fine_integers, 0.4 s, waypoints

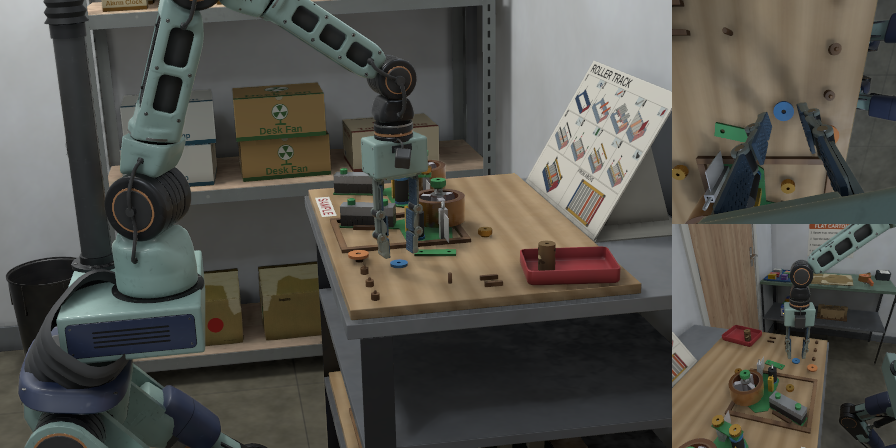R 433 24 60, 1 0 -100, -97 -26 -1, 39. Base. Camera 159 -1558 614, 10 95 -31, 99 -12 -5
43348,2386,6008,-24837,19085,-67,3919,0,0,0

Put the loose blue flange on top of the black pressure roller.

43424,2440,3828,-24855,19111,-96,3920,-7,-7,0
